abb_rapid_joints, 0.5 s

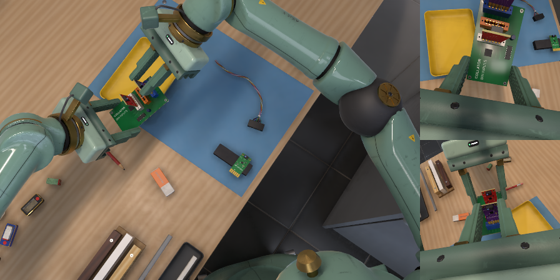R joints 105 -6 -70 43 -90 95 -91, 581 152 211, -26 72 -64, 94 34 1, 23. L joints 117 65 -104 108 134 -57 157, 552 209 128, 24 -64 -73, -94 -35 -1, 59. Torso joints 198. Camera 283 110 938, 22 -6 -97, -25 -97 0
T_ROB_R: MoveAbsJ [105.3,-5.6,-69.7,43.1,-89.6,94.9,-90.6], vmax, fine, tool0;
T_ROB_R: g_MoveTo 22.7;
T_ROB_L: MoveAbsJ [117.4,65.2,-104.0,108.1,133.6,-56.5,157.3], vmax, fine, tool0;
T_ROB_L: g_MoveTo 58.8;
Set_torso [197.8];

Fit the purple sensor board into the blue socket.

T_ROB_R: MoveAbsJ [105.1,-5.6,-69.8,43.2,-89.7,94.8,-90.7], vmax, fine, tool0;
T_ROB_R: g_MoveTo 37.7;
T_ROB_L: MoveAbsJ [117.2,65.6,-103.8,108.3,134.0,-56.1,156.7], vmax, fine, tool0;
T_ROB_L: g_MoveTo 48.9;
